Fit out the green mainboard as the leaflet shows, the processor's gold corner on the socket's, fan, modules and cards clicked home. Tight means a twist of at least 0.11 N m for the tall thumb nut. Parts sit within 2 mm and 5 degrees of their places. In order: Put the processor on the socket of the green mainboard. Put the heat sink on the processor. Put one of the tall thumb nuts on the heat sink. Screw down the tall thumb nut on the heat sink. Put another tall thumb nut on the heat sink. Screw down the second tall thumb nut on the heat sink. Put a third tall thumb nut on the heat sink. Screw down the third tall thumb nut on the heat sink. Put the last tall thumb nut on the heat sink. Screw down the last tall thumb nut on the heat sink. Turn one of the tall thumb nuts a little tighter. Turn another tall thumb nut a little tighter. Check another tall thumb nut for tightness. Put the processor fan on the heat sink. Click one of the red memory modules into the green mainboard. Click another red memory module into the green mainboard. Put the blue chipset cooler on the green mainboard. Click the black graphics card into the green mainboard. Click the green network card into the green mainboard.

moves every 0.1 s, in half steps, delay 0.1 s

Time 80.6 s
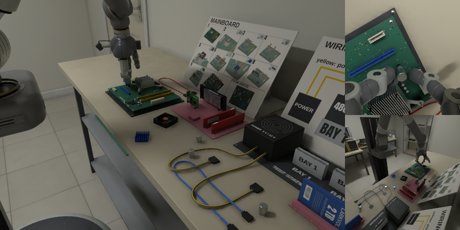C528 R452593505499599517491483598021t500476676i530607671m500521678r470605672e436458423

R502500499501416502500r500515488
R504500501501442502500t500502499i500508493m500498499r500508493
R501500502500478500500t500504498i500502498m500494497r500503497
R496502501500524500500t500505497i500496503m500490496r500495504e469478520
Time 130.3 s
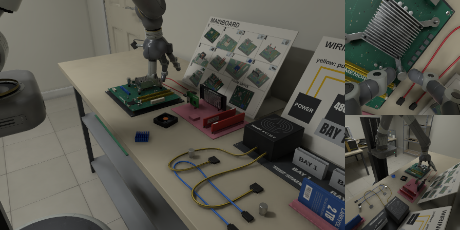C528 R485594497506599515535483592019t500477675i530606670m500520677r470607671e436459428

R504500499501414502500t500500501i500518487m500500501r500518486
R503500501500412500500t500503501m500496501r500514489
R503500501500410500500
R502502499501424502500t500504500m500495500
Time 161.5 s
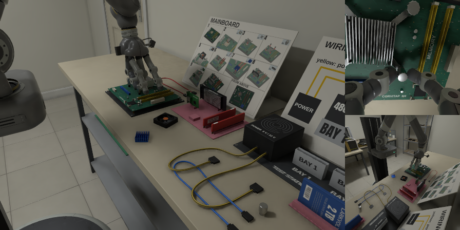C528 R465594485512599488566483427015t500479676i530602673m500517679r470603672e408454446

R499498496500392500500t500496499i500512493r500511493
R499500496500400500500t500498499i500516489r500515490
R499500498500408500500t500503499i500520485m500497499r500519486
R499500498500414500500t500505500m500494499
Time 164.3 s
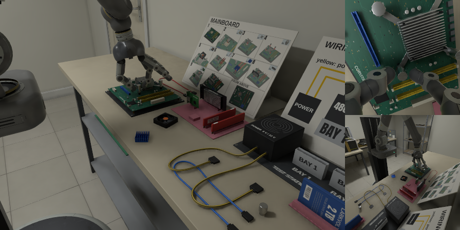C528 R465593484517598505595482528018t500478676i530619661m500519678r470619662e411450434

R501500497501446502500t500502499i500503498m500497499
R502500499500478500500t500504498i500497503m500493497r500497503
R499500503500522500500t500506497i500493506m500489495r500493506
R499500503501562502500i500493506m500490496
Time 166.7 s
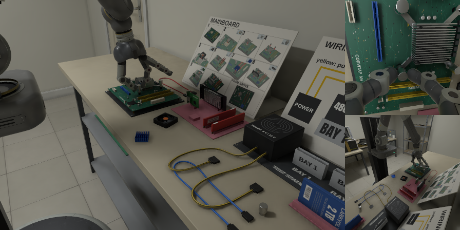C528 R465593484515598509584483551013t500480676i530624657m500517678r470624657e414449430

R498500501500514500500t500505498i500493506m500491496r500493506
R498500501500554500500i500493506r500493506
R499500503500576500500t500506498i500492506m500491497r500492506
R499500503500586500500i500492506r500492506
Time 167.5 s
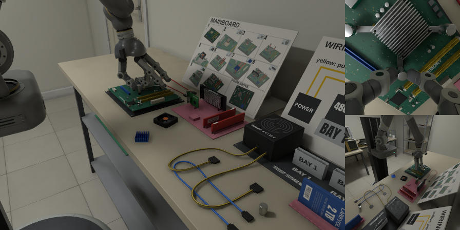C528 R465594484516599494591483463011t500481675i530609669m500515677r470609669e409451439

R503500503500608500500i500492505r500492504
R503500501500586500500t500503499i500498501m500496498r500498501e506516528
R503498501498544501500t500501500i500504497m500499500r500503498
R502498499500488500500t500498500m500501500
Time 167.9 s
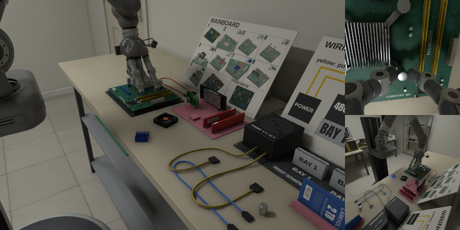C528 R465594484508599485545483413012t500481675i530602673m500516678r470602673e408455447

R499500498500430500500t500497500m500503500r500504498
R499500496500398500500t500496500i500502499m500503500
R499500496500392500500
R499498498500396500500t500499500i500503498m500503500r500503498
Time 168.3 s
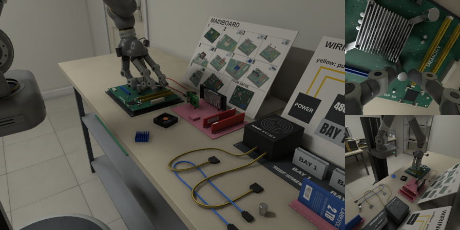C528 R465594484515599491585483450018t500477676i530607670m500519678r470607670e409453443

R499498498502402499500i500510493r500510493
R499500496502410499500t500504500i500517487m500496500r500517487
R501500496500416500500m500496500
R501500497500418500500t500504500m500496500
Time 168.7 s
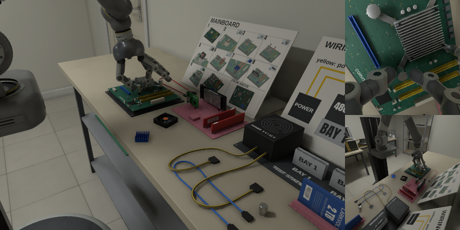C528 R465594484517598504596482521018t500478676i530619662m500519678r470619662e411450434

R502500499501434502500t500500501m500499500
R502500499501464502500t500502499i500499501m500495498r500499500
R500500500500504500500t500505498i500493506m500491497r500493506
R498500501500548500500t500506497m500490496r500492506
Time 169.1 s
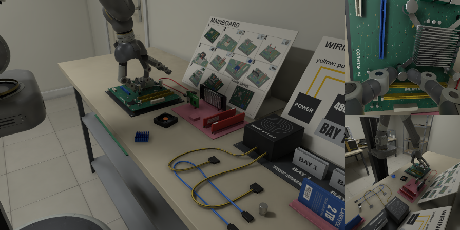C528 R465594484514598510581483556013t500480676i530624658m500516678r470623658e415449428

R499500503500574500500t500506498i500492506r500492506
R499500503500584500500i500492506r500492506
R499498503500590500500i500492506r500492505
R501498502500596500500i500492505r500492505
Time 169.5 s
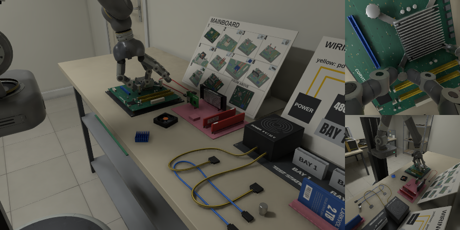C528 R465594484517599501598483504011t500481675i530614665m500515677r470613666e411450434

R501500502500602500500i500492505r500492505
R501498504499608498500i500492505r500492505
R501498504497608499500t500506498i500492505r500492504e497520539
R503500501500590500500i500492505r500492504
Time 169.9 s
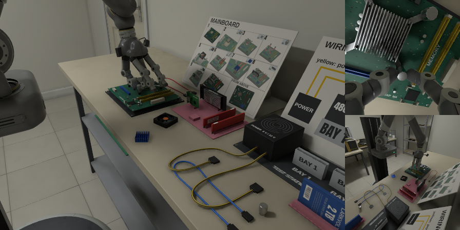C528 R465594484513599488571483431012t500480675i530605671m500515677r470604672e408453444

R503500501500548500500i500494503r500493504
hold
hold
R502498499500502500500t500505498i500499500m500492497r500498501
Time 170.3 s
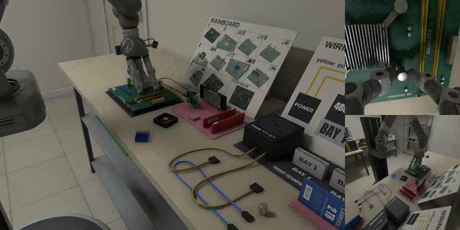C528 R465594484508599485545483413011t500481675i530598675m500515677r470596676e408455448

R502498499500496500500t500502499m500497499r500500499
R500500500500456500500t500499500i500501500m500501500r500501499
R499500498500412500500t500498500i500501500m500502500r500502499
R499498496500394500500t500497500m500503500
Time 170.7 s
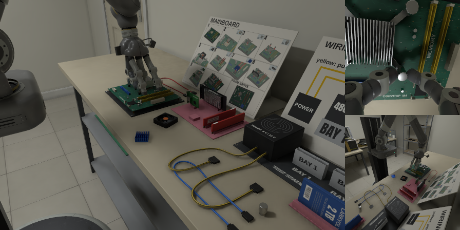C528 R465594485511599487564483426014t500480675i530598675m500517678r470596675e408454446

R499500496500392500500
R499500496502398499500t500498500
R499500498502406499500t500500501i500510494r500511494
R499498498500412500500t500504500i500527482m500496500r500528482
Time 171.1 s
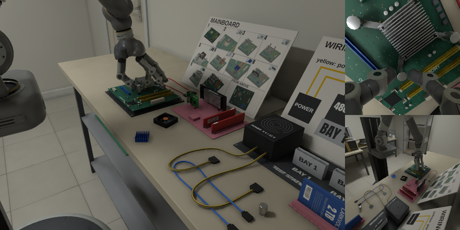C528 R465594484518598500598482496018t500477676i530598675m500519677r470597675e410451437

R499500498500416500500
R501500497501424502500t500502500m500500501
R501500497501450502500t500503499i500504496m500497499r500504497
Rt500505498i500498502m500492497r500496504
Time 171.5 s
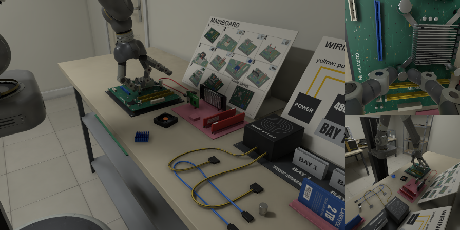C528 R465593484515598510583482553014t500480676i530622659m500517678r470624658e414449429

R500500500500526500500t500506497i500493506m500491496r500493506
R499500503500564500500t500507498i500492506m500491497r500491507
R499500503500580500500i500491507r500492506
R499498503500586500500i500493505r500492506
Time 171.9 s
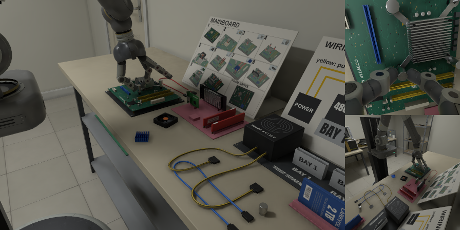C528 R465594484516599506594483528011t500481675i530615665m500516677r470616664e413449431

R501498502500592500500i500493505r500492505
R501500504500598500500i500496502r500492505
R501500504497604499500t500507498i500497502m500491497r500492505
R503500501497608499500i500498501r500492505
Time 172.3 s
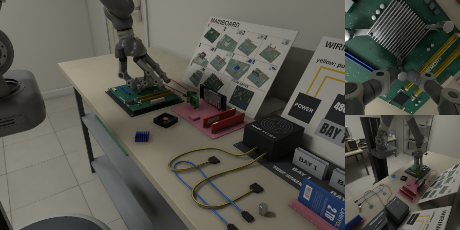C528 R465594484515599493589483457011t500481676i530607671m500516678r470607670e409451440

R503500501500606500500t500506498i500497502m500493497r500494503
R503500501500572500500t500502499i500498501m500497499r500500499
R502500499499528498500t500499500i500501500m500501500r500505497
R502500499499470498500t500498500m500502500
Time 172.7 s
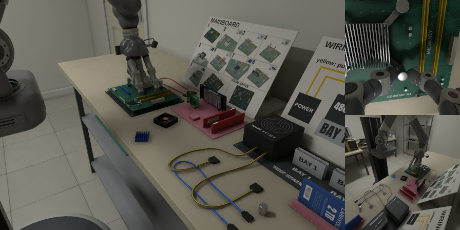C528 R465594484508599485545483412012t500481676i530605672m500516678r470601673e407455448

R499500498500418500500t500497500m500503500
R499500496500394500500t500497500m500503500
R499500496500390500500t500497500
R499498496500396500500
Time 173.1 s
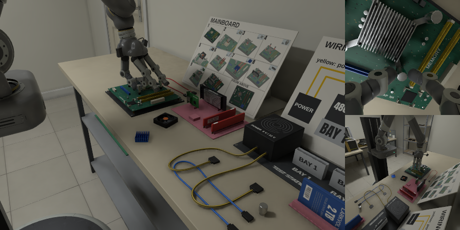C528 R465594484516598492588482455018t500478676i530607671m500519678r470607671e408453443

R499498496500406500500i500507495m500502500r500507495
R499500498501412502500t500505500i500517486m500495500r500518486
R501500497501416502500m500495500
R503500497500420500500
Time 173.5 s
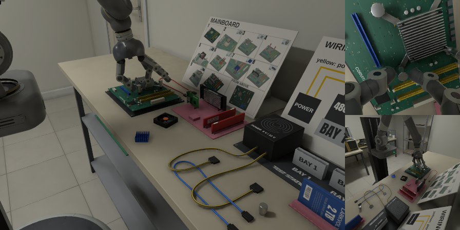C528 R465594484517598505595483526018t500478676i530617664m500519678r470617663e411450434

R499500498500442500500t500502499i500505496m500498499
R500500500501476502500t500504498i500498502m500494497r500498502
R501500502501518502500t500506497i500493506m500490496r500494505
R499500503500558500500r500492506
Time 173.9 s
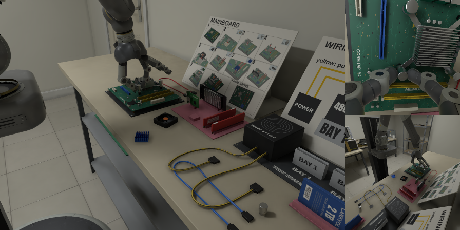C528 R465594484514599510582483555013t500480676i530623658m500516678r470623658e415449429

R499498503500578500500t500506498i500492506r500492506e480504528
R499498503500586500500i500492506r500492506
R501498502500590500500i500492506r500492505
R501498502499596498500i500492505r500492505
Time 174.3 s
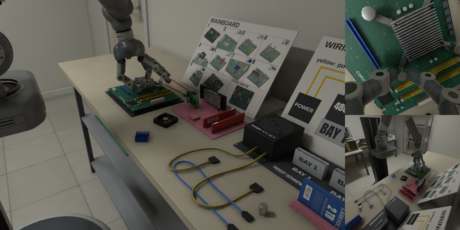C528 R465594484517599500599483498011t500481675i530614666m500516677r470613665e411450435

R501500502499604498500i500492505r500492505
R501500502500608500500i500492505r500493504
R503498501500608500500i500492504r500493504
R503500501497580499500t500503499i500498501m500496499r500499500
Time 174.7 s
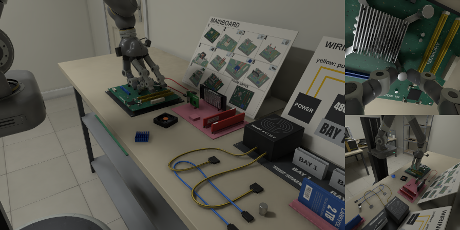C528 R465594484511599488566483427011t500481675i530604672m500515677r470604671e408453444

R500500500499538498500t500500499i500504497m500501500r500504498
R500498500500480500500t500498500m500502500
R499498498500426500500t500497500m500503500r500504498
R499500496500398500500t500497500i500502499
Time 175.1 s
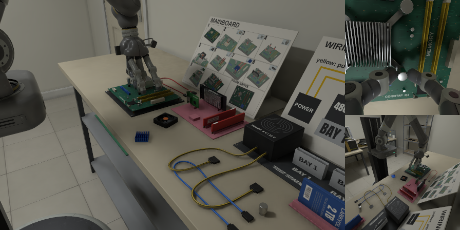C528 R465593484510598486558483421015t500479675i530606670m500517678r470607670e408455447

R499500496500390500500m500502500
R499500498500396500500i500507496m500503500r500507496
R499500496500404500500i500511493r500511493
R499500496500410500500t500504500i500516488m500496500r500516488
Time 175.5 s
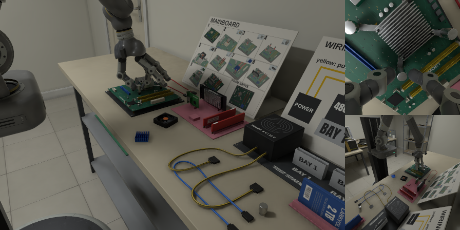C528 R465594484517598498598482489020t500477675i530610668m500520678r470611668e409451439

R499498498501414502500
R501498497501418502500
R501500497500438500500t500501500m500499500
R500500500500468500500t500501499i500499500m500496498r500499501
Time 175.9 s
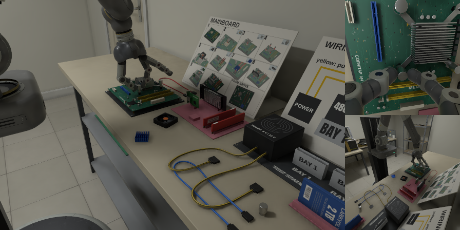C528 R465593484515598509585483550014t500480676i530624657m500517678r470624657e413449430

R501500502501508502500t500504498i500493506m500492496r500495505
R500500500501552502500t500505498i500493506m500490496r500493506
R498500501500576500500t500506498i500492506r500492506
R499500503500584500500i500492506r500492506
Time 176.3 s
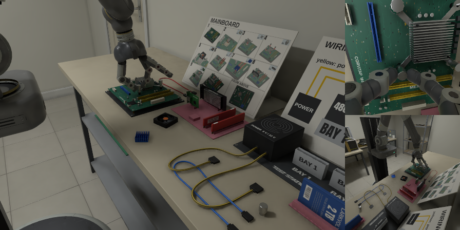C528 R465594484516599506592483534012t500480675i530618662m500516677r470619662e413449431

R499500503500590500500i500492506r500492506
R499498503499596498500i500492505r500492505
R501500504499602498500i500492505r500492505
R501500504500608500500i500492505r500492505e497516539
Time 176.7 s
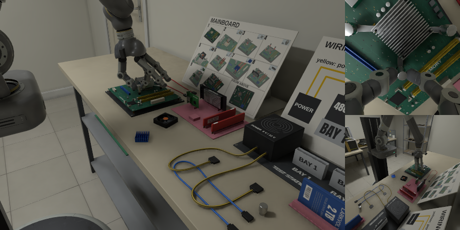C528 R465594484516599494592483465011t500481675i530609669m500516677r470609669e408451439

R503498503500608500500i500492505r500492505
R503500501499590498500t500503499i500497502m500495498r500497502
R503500501499548498500t500501500i500503498m500499500r500503498
R502500499500492500500t500499500i500505496m500501500r500505496
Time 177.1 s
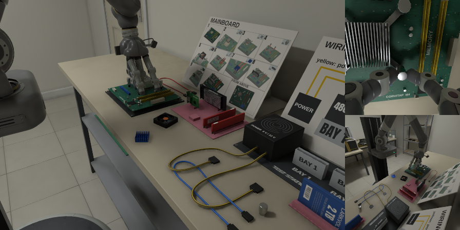C528 R465594484509598485546483413012t500481675i530602673m500516677r470602673e408455447

R501500497500436500500t500497500m500502500
R499500498500402500500m500502500
R497500497500390500500
R499498496500394500500t500499500i500501500r500501500
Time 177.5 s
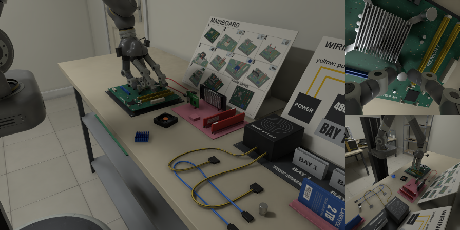C528 R465594484515599491584483448016t500478675i530606670m500518677r470607669e408453444

R499498496500402500500i500507496m500503500r500507496
R499500498500408500500t500503501i500518487m500497501r500517488
R501500497500414500500
R501500497501420502500t500504500
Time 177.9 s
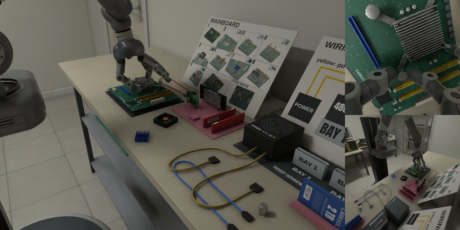C528 R465594484517598504596482520017t500478676i530617663m500518678r470618663e411450435

R501500497501432502500t500501500i500504497m500498499
R502500499500462500500t500503498i500499502m500494497r500499501
R500500500500500500500t500506497i500494505m500490495r500493506
R498500501501542502500i500493506
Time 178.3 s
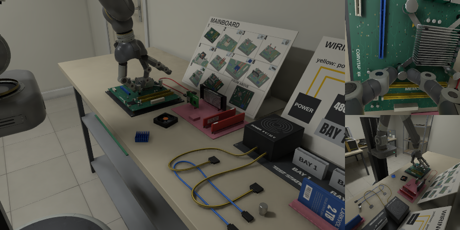C528 R465594484514598510581483556013t500480676i530624657m500516678r470623658e415449429

R499498503500572500500t500506498i500489509m500491497r500492506
R499498503500584500500i500493505m500491497r500492506
R499498503500590500500i500495504r500492506
R499498504499594498500r500492505
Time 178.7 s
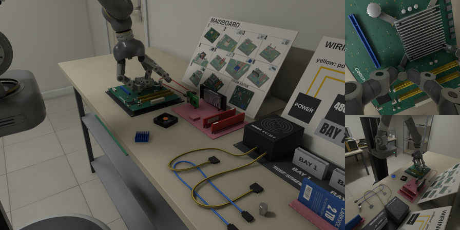C528 R465594484517599501598483506011t500481675i530611668m500515678r470614666e411450434

R499498504499602498500i500496503r500492505
R501498504500608500500i500497502r500492505
R503500501500610500500i500498501m500490496r500492505
R503500501499596498500r500492504e501518532
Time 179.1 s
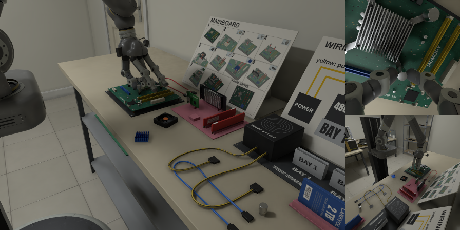C528 R465594484512599489572483433011t500481675i530607671m500515678r470605672e408453444

R503498501499552498500
Ri500497502
R500498500500500500500i500496502r500497501
hold
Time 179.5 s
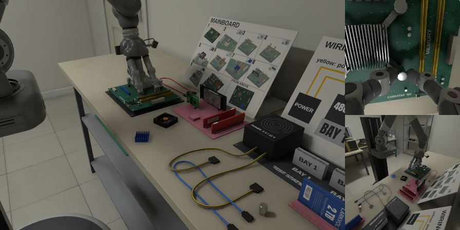C528 R465594484508599485545483413011t500481675i530606671m500515678r470597675e408455448

Rt500505498i500499500m500492497
Rt500502499i500502499m500497499r500501500
Rt500499500i500503499m500501500
Rt500498500m500502500
Rt500497500m500503500
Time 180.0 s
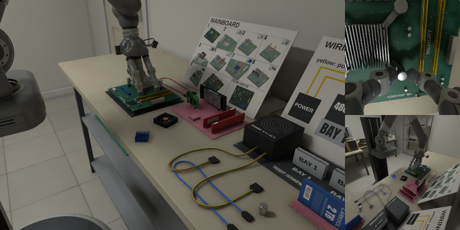C528 R465593484508599485546483413013t500480675i530606671m500517678r470597676e408455448

Rt500496500m500504500
Rt500496500
Rt500498500i500505496m500504500r500513493
Rt500499500i500513490r500517490
